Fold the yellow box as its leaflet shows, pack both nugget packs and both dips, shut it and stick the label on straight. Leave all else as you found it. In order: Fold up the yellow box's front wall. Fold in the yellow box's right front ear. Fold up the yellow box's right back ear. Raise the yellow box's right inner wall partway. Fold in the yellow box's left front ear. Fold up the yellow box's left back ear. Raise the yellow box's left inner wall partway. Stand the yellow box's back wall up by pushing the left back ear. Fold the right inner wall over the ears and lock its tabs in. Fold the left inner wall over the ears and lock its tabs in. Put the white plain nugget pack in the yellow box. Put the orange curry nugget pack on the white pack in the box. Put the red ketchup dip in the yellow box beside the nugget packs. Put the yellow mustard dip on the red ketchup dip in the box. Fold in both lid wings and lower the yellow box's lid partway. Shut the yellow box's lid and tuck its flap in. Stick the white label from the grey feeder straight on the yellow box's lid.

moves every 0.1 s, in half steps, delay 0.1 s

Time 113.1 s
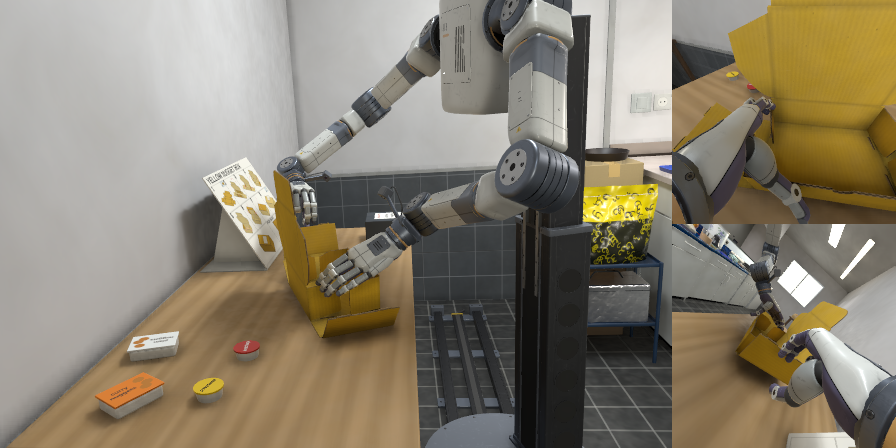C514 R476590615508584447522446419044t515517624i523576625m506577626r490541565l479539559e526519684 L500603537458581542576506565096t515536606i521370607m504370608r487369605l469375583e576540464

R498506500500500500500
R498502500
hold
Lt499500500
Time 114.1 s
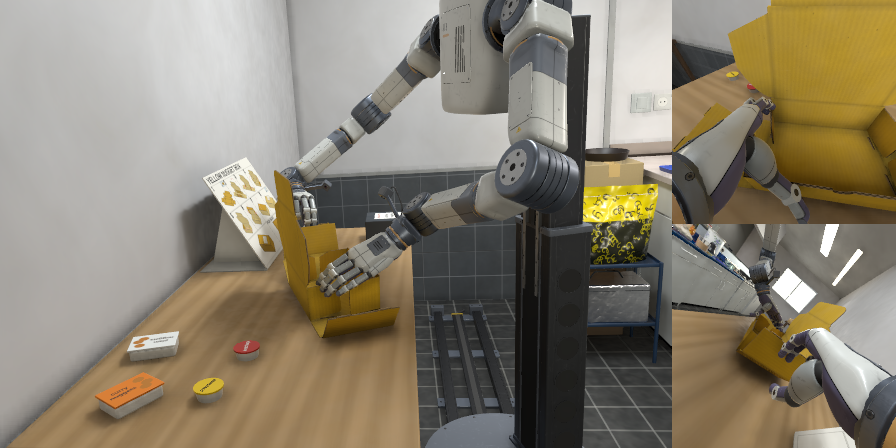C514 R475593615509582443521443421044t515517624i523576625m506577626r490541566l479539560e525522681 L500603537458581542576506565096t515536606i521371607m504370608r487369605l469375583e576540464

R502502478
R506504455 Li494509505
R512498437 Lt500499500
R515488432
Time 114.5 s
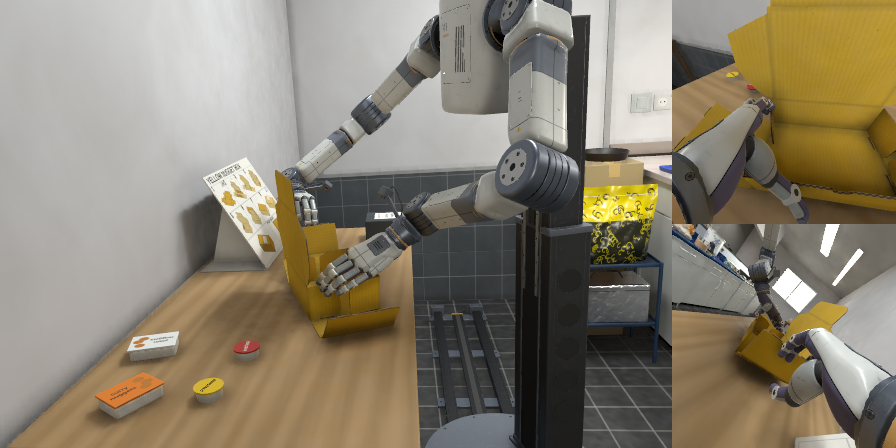C514 R476593611509582443521443421044t515517624i523576625m506577626r490541566l479539560e525523680 L500603537458581541576506565096t515536606i521371607m504370608r487369605l469375583e576540464

R517490428 Li494508505
R517498430
R515508432 Lt500499501
R514514438
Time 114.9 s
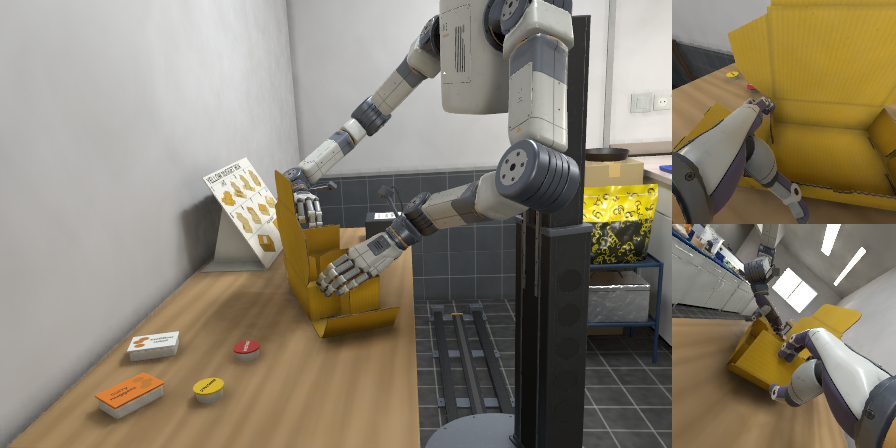C514 R480591597509582443521443421044t515517624i523576625m506576626r490541566l479539560e525524679 L500603537458581542576506565096t515536606i521370607m504370608r487369605l469375583e576540464

R513520444
R513524448
R510528457i501501500
R506528463
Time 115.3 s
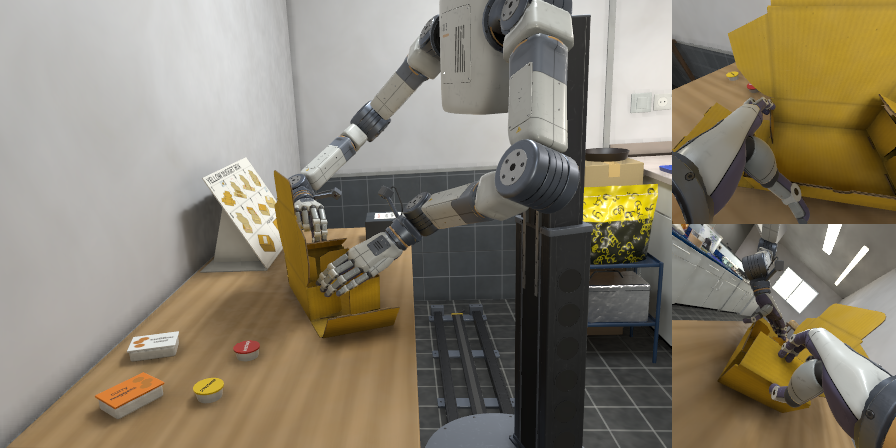C514 R483595585509582443521443421045t515517624i523577625m506576626r490541566l479539560e524528674 L500603537458581542576506565096t515536606i521370607m504370608r487369605l469375583e576540464

R505524471506500501500t500501501
R502520480512500503500 Li494510505
R501516486519500506500i499499500
R501514488525500508500t501502500m501498499
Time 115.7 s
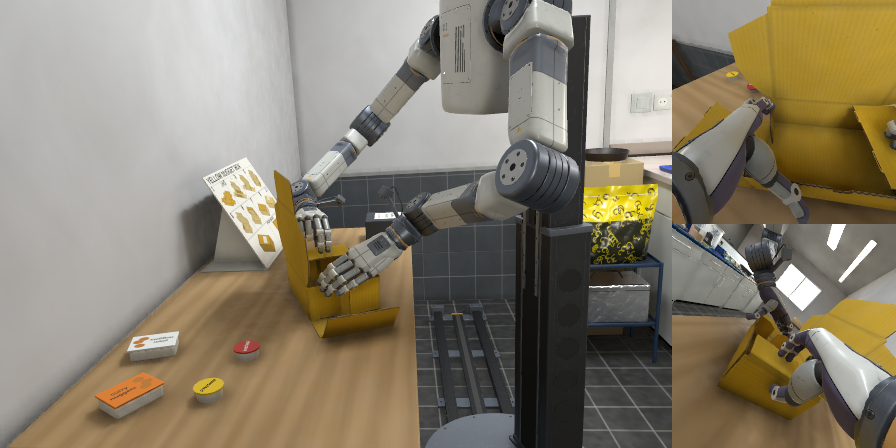C514 R485599580508584446522446419047t514516625i524577625m506578626r490541566l479539560e523530670 L500603537458581542576506565096t515536606i521370607m504370608r487369605l469375583e576540464

R503520488529504513500
R505524485528506519500
R503518490518504516500i500499500 Lt500500501
hold
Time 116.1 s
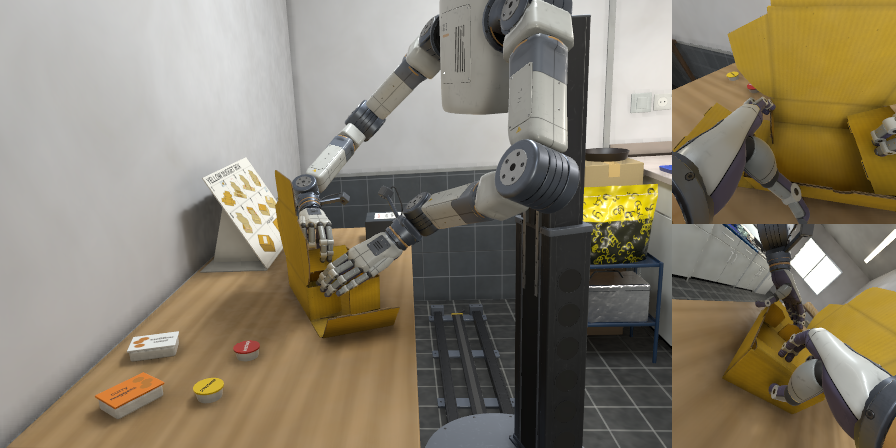C514 R485603578498593463524465410045t515517625i523577625m507576625r490541566l479539560e519526671 L500603537458581542576506565096t515536606i521371607m504370608r487369605l469375583e576540464

Rt501502500
Rm499500501
Rt500503499i500498500 Lt501500499
R498504498498500498500t500501499i500499500m500489500
R498506498494500497500i500501500m500488500 Li494508504
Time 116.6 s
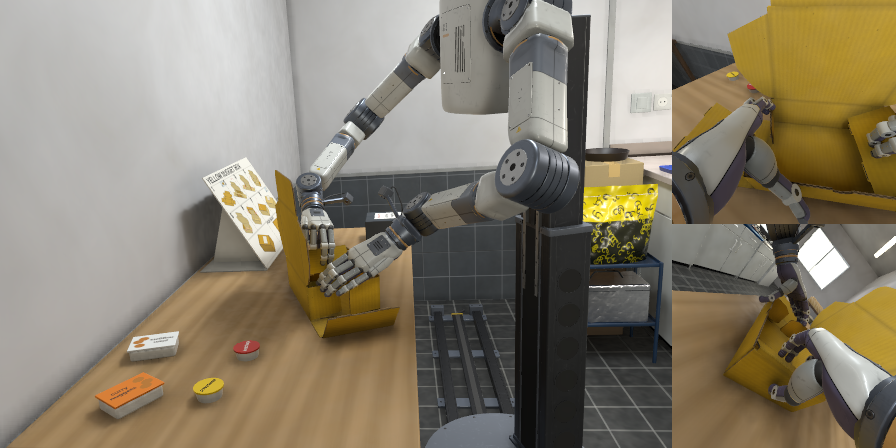C514 R485604577495594466525468409045t515516625i524577625m506576626r490541566l479539560e519525672 L500603537458581541576506565096t515536607i521371607m504370608r487369605l469375583e576540464

R496508500492500497500t500507500i500497500m500498499
R496508502490500497500t501511499r500500499l500501499
R496506504490500497500t501512499i500495499m500501498r500500498l500501498 Lt499499501
R496506504490500497500t501509499
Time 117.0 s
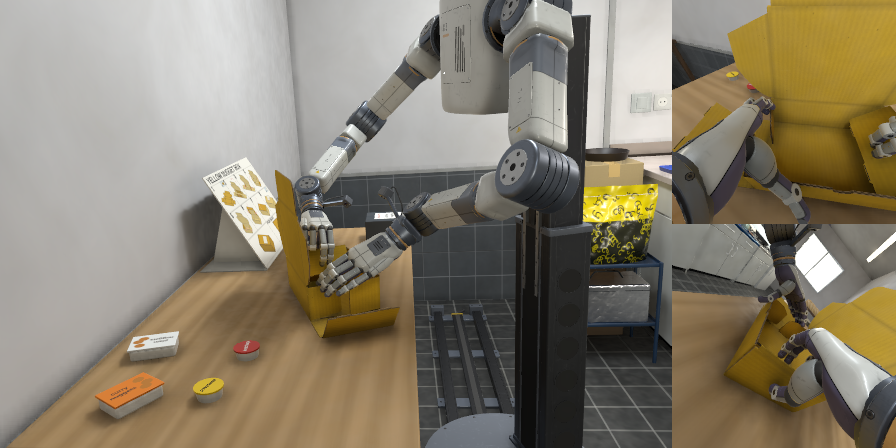C514 R485605578496592461524463410041t515517624i524574625m506573626r490541565l478539559e521528671 L500603537458581542576506565096t516537606i521370607m504370608r487369605l469375583e576540464

R496506504490498497500t501506499m500497499 Li494508505
R496504504490498497500r500500499l501500499
R496504504490500497500
R498504502492500497500
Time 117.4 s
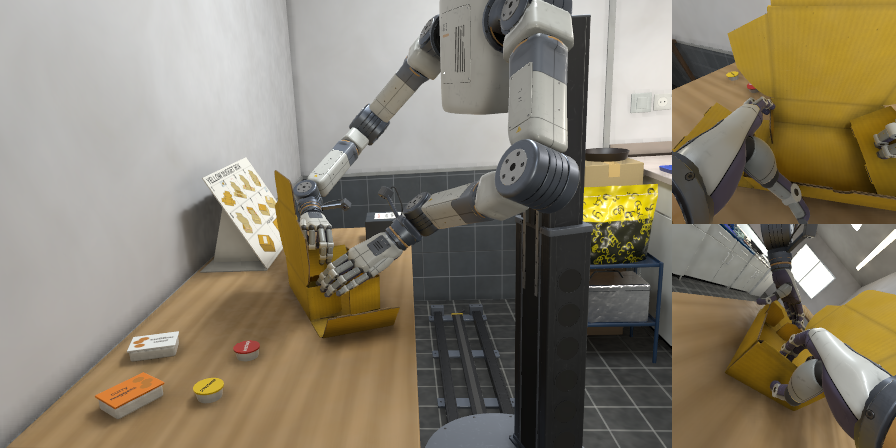C514 R485605579498589455524457413036t515521624i524573625m506572625r490541563l479540557e523530671 L500603537458581542576506565096t515536606i521370607m504370608r487369605l469375583e576540464

R498504500
R498504500498500498500t500503500 Li495509506
hold
Rt501504500i500497500m500497500 Li495510506
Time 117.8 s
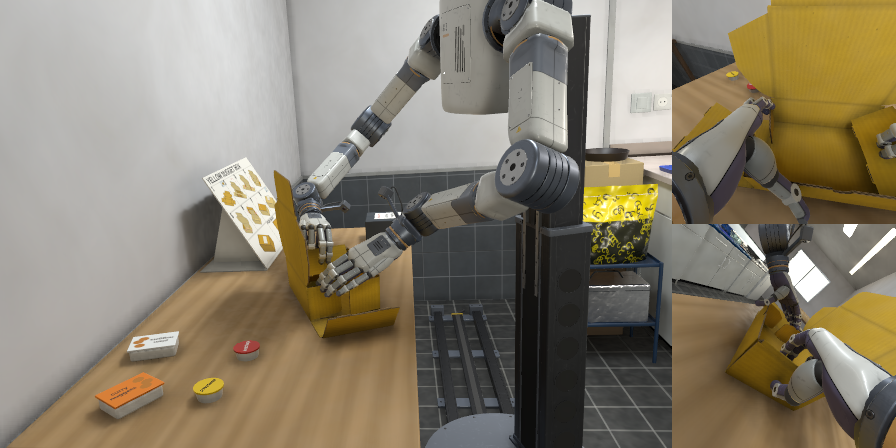C514 R485605580499588452524454415036t515522623i524573625m506572625r490541563l479540557e524531671 L500603537458581542576506565096t515536606i521370607m504370608r487369605l469375583e576540464

hold
hold
Li494510505
hold
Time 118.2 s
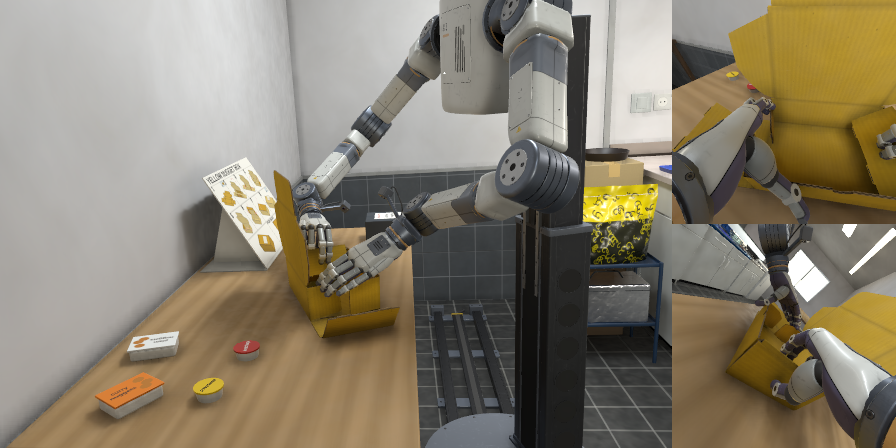C514 R485605580499588452524454415035t515523624i524573625m507572625r490541563l479540557e524531671 L500603537458581542576506565096t515536606i521370607m504370608r487369605l469375583e576540464

R500502496
R501502492
R501502490 Lt500501500
Lt500501500
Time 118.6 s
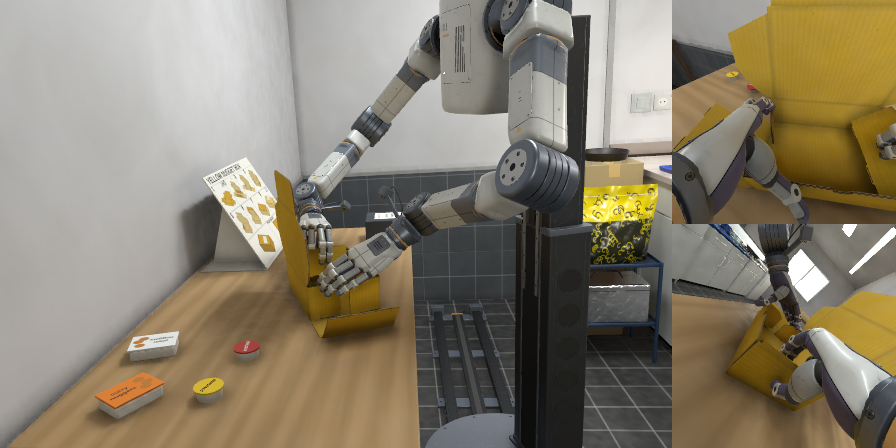C514 R485605579499588452524454415034t515522624i524572625m507571625r490541563l479540557e524531671 L500603537458581542576506565096t515536606i521370607m504370608r487369605l469375583e576540464

Lt501500500
Lt499499500
R500504496 Lt498499500i494509505
Lt500499500
hold
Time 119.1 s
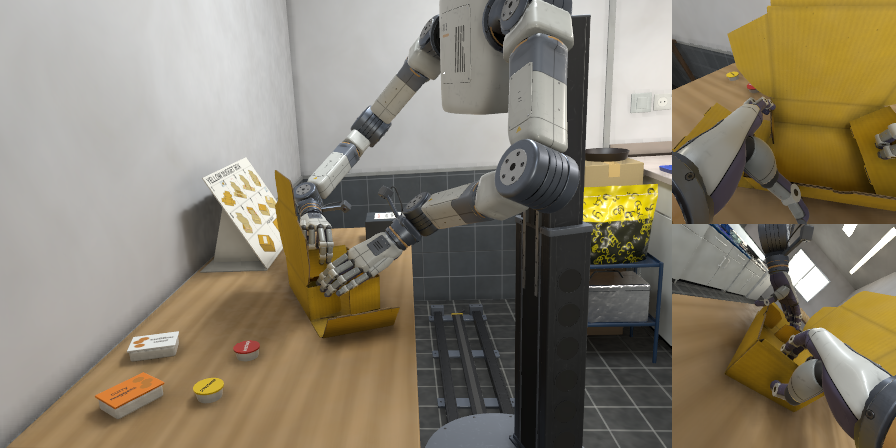C514 R485605579499588452524454415034t515522624i524572625m507571625r490541563l479540557e524531671 L500603537458581542576506565096t514536606i521371607m504370608r487369605l469375583e576540464

hold
R499504494500500500500t500501500i500499500m500499500
R501504492502500500500t500499500i500501500m500501500
Rt500497500i500503500m500503500 Li494508504
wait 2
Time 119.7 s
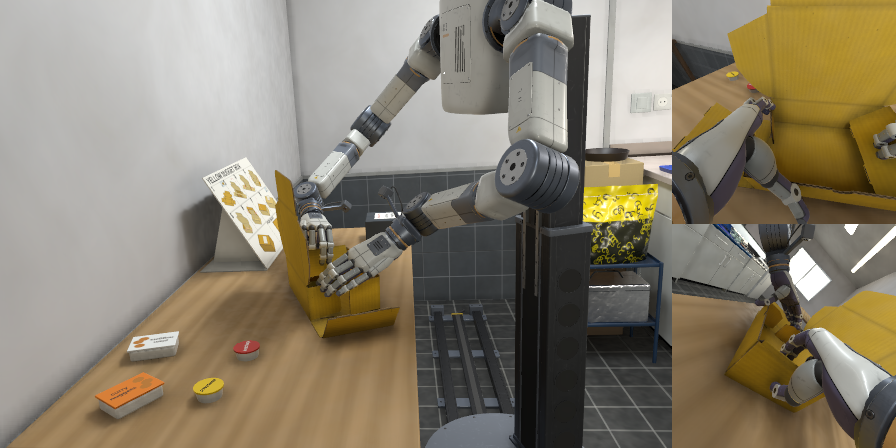C514 R485605578499588453524455414039t515519624i524573625m507573625r490541563l479540557e524531671 L500603537458581542576506565096t515536606i521371607m504370608r487369605l469375583e576540464

Lt501499501
Rt501501500
Rt501508500i499497500m500496499r500500503l500500502
Rr500500502l500500501
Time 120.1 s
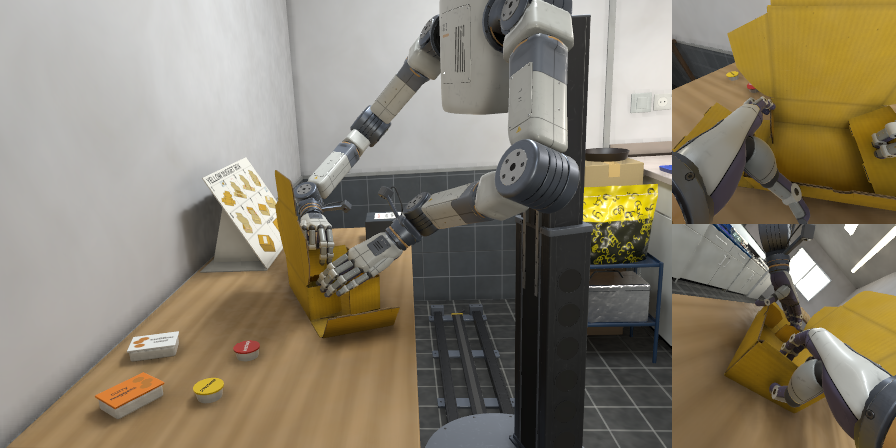C514 R485605578499588453524455414042t515518624i524575625m507574625r490541563l479540557e524531671 L500603537458581542576506565096t515536606i521370607m504370608r487369605l469375583e576540464

Rr500500501 Li494508505
Rl500500499
R498504496r500500499
R498504498498500498500 Li494509505
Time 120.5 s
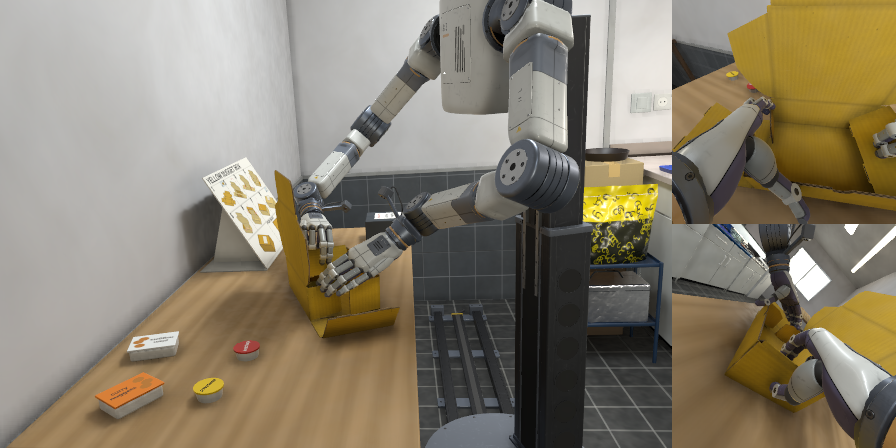C514 R485605578498588453524455414039t515520624i523574625m507573625r490541563l479539557e524531671 L500603537458581542576506565096t515536606i521370607m504370608r487369605l469375583e576540464

R498504500i500498500 Lt499500500
R498504500t500506499 L498512498503500494500
hold
hold
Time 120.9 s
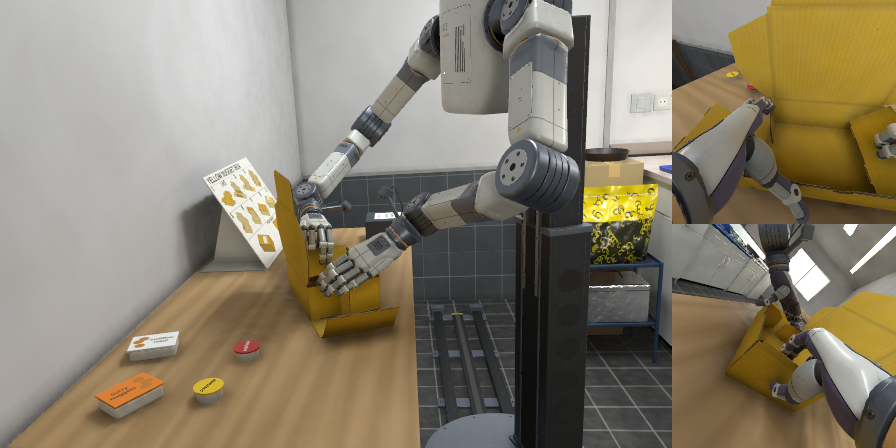C514 R485605579499588453524454414037t515520624i523573625m507572625r490541562l479539557e524531671 L500603537458581541576506565096t515537606i521370607m504370608r487369605l469375583e576540464

R498504498i498494500m497494501
Ri499494501m497493502 L500512500t501500500
Rm498495501
Ri500498500
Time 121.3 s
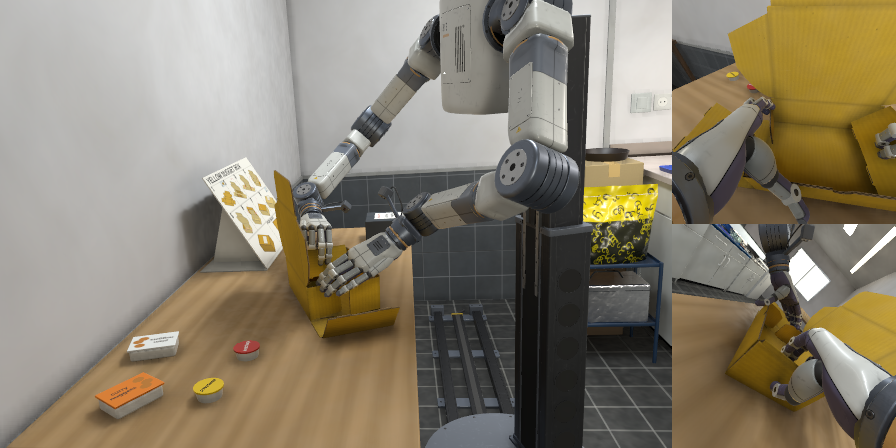C514 R485605579499588453524454414033t515521624i522569626m504568627r490541562l479539557e524531671 L500603537458581541576506565096t515537606i521370607m504370608r487369605l469375583e576540464

Ri499499500m500499500
Ri499498500
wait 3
R500506496502500500500
R499510494506500499500 Lt499500500
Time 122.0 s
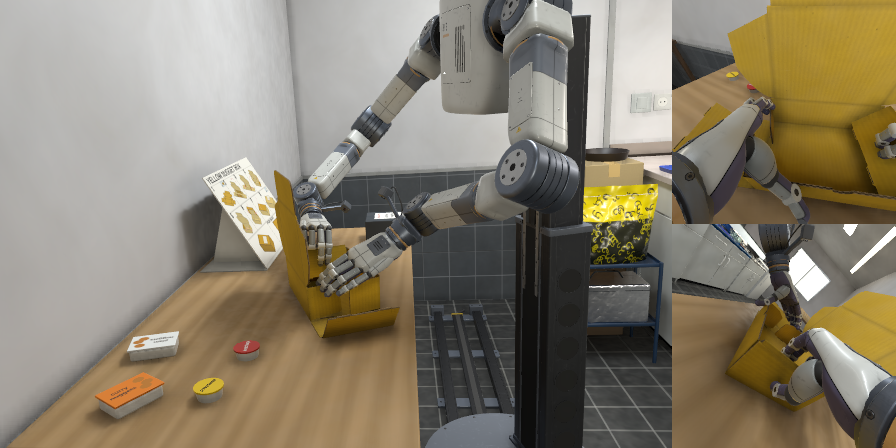C514 R485605579498588453524454414032t515521624i522568627m504568627r490541562l479539557e524531671 L500603537458581541576506565096t515537606i521370607m504370608r487369605l469375583e576540464

R499514494510500501500
R499516494512500503500 Li495509506
R499518494514500503500
R501520494514500501500t500504500i500499500m499498501
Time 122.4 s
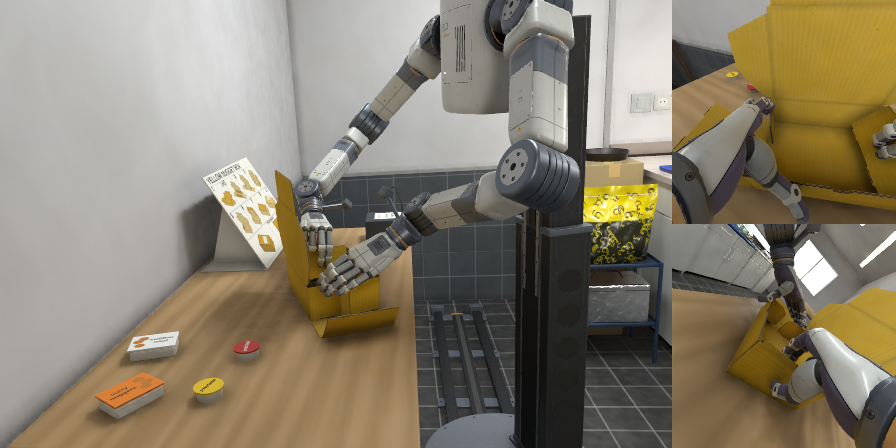C514 R485606579496591459525461411031t515522624i521568627m504568627r490541560l479539557e522529671 L500603537458581541576506565096t515537606i521370607m504370608r487369605l469375583e576540464

R501520494510498499500t499503500m499497501 Lt501500500
Rt500504499m499496500
Ri500498500 Li495510505
R502518496502500496500
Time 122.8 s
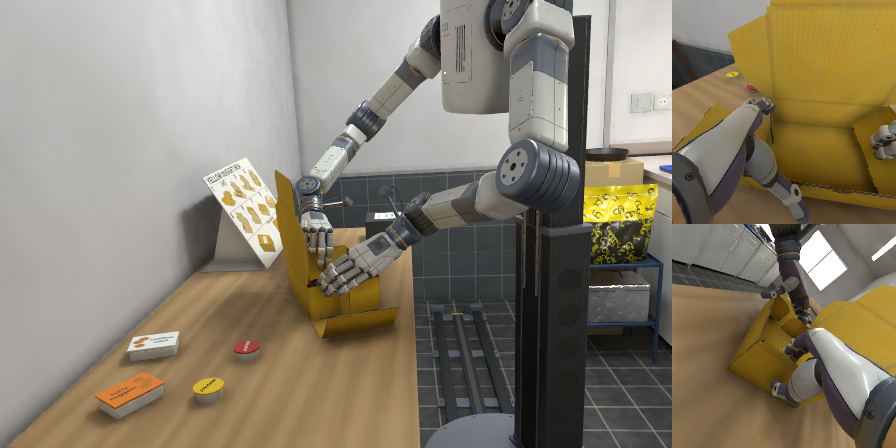C514 R485606578494593464525467409029t515522624i521567627m503566628r490541559l478539557e520527671 L500603537458581541576506565096t515537606i521370607m504370608r487369605l469375583e576540464

hold
hold
Ri500491499m502488496 Li495509505
Ri500492499
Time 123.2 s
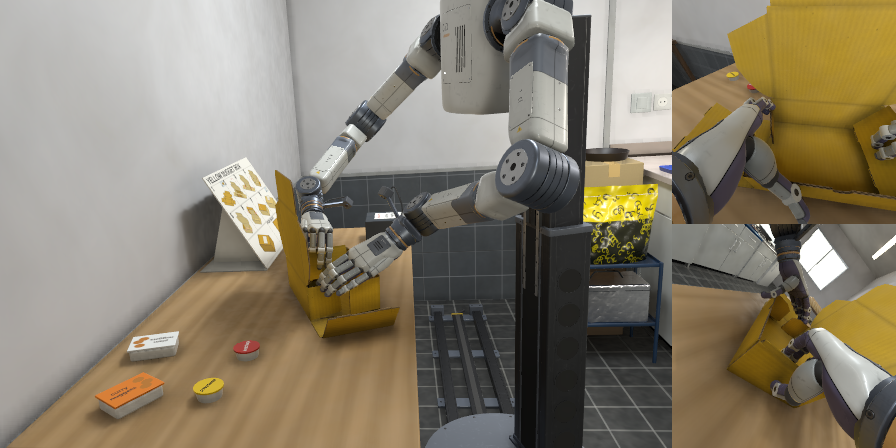C514 R485606578494593465525467409028t515522624i521566627m503565628r490541558l478539557e520527671 L500603537458581541576506565096t515537606i521370607m504370608r487369605l469375583e576540464

Ri501492499
Ri500491498
Ri499490497
Li495509504
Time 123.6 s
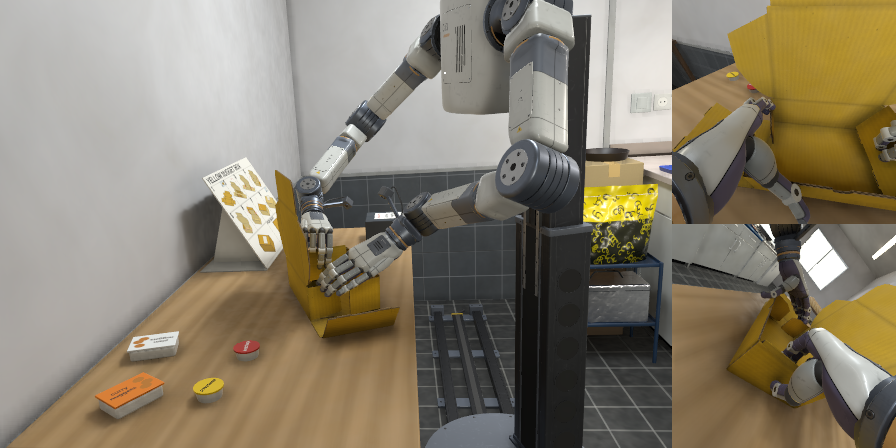C514 R485606578494593465525467409021t515521624i522558626m504558626r490541558l478539557e520527671 L500603537458581541576506565096t515537606i521370607m504370608r487369605l469375583e576540464

Ri499493498m500496498
hold
Lt500499500i495509505
hold
Lt499499500
hold
Li495509506
R500514498502498498500t501513498i501492497m502495497r500499507l500500502
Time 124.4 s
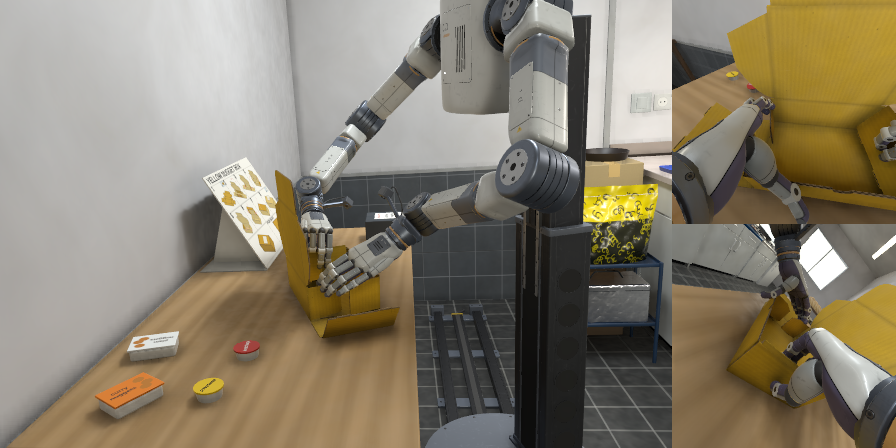C514 R485606578494593465525467409021t515521624i522557626m504557625r490541558l478539557e520527671 L500603537458581542576506565096t515537605i521370606m504370608r487369605l469375583e576540464

R500508500504498498500t502525494i499486494m501489494r500500504l501500500 Lt500500501
R500504502508500497500t503535489i497481492m500485492r499501501l501501498
R500502502510500499500i496482492r499501499 Lt500501500
R500500502510500499500t504534488i497481492m500485493r500501498l501500498
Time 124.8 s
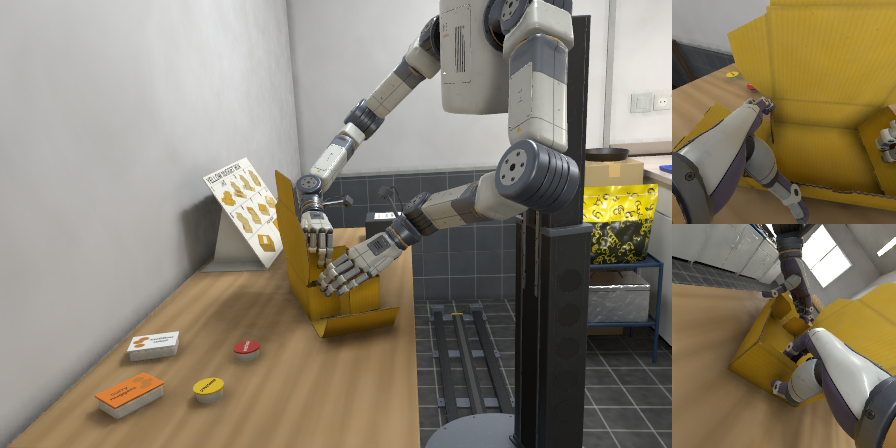C514 R485606579494595468525471408015t515525624i522555626m504555624r490542559l479540556e519526671 L500603537458581541576506565096t514537606i521370607m504370608r487369605l469375583e576540464

R498500504508500501500r500501498l500500498 Lt501500499
R496498504506500501500t505532488m501485492r500501498l500500498 Lt499500500
Lt500499500
Rt504527490m501487492l500501498 Lt501499500
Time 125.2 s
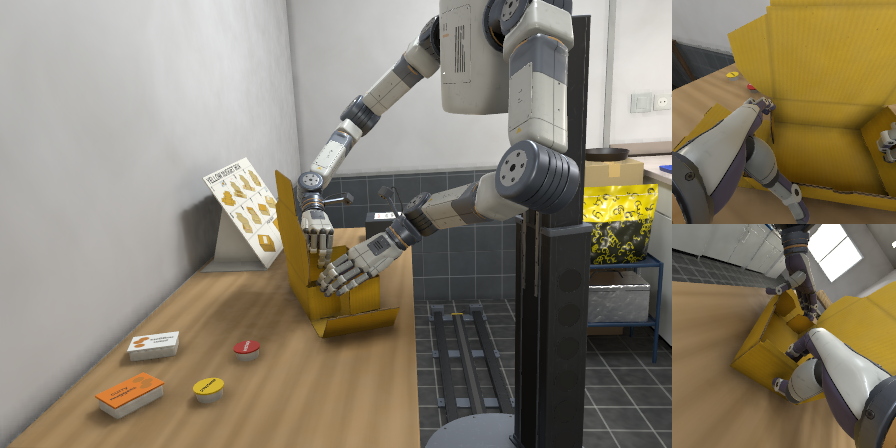C514 R485606579493596474526476406012t514527624i520554626m504554625r490543557l478540554e517523672 L500603537458581541576506565096t514537605i521371607m504370608r487369605l469375583e576540464

Rt504526491i500483492m501487493l500501498 Lt501499500
Rt504524492i500484493m499488494l500501498
Rt504522492i501487494m497489494
R496500502t505528489i501483492m498487492
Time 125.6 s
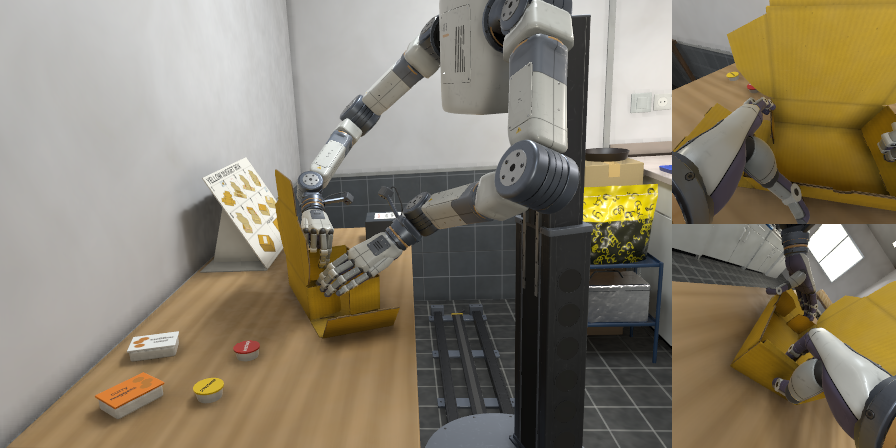C514 R485606579493596474526476406011t514527624i519554625m506554625r490543556l478541552e516523672 L500603537458581541576506565096t515537605i521371607m504370608r487369605l469375583e576540464

R496500504t505530489i500482492m499486492 Li495508504
R497500506
Rm504488494
R495498507
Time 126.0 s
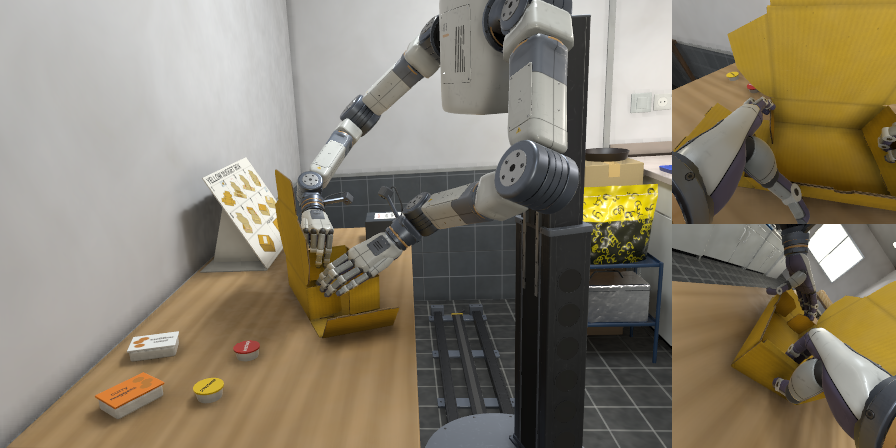C514 R485606580493596474526476406011t513528623i519553625m502553624r490543556l478541551e517523672 L500603537458581541576506565096t515537605i521371607m504370608r487369605l469375583e576540464

Rm502487493
Ri501481491m498485491 Lt500500499
hold
hold
